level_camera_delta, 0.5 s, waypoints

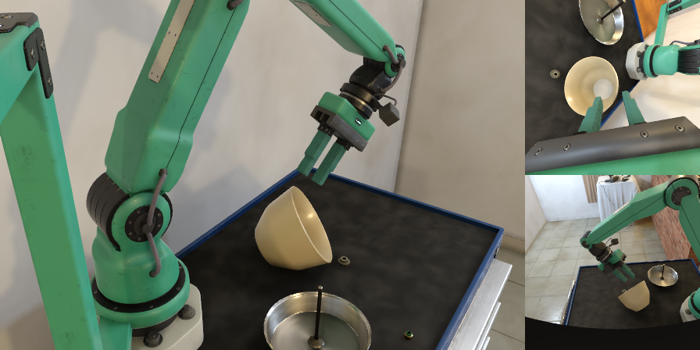R 87 400 745, -52 76 -39, -60 -65 -47, 35. Camera 573, 0 48 88, 100 -1 0

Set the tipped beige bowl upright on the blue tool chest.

R495508510438534504500
